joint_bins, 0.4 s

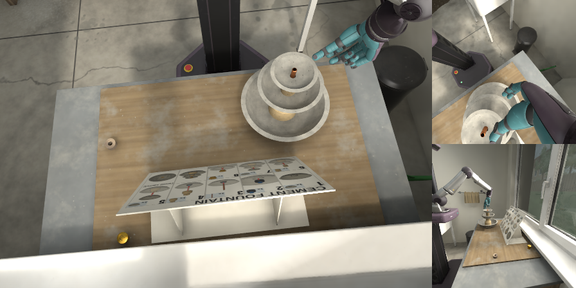R joints -20 46 32 75 -23 83 -58, 442 257 246, 7 -73 -68, -42 60 -68, 80, tips 15 0 124, 23 93 125, 7 97 125, -10 40 66, -22 39 60. Torso joints 743. Base. Camera 876 31 871, -34 -5 -94, 2 100 -6

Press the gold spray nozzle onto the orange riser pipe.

137 110 123 138 137 102 160 154 128 132 128 128 116 128 128 116 128 128 128 128 128 128 128 128 128 128 128
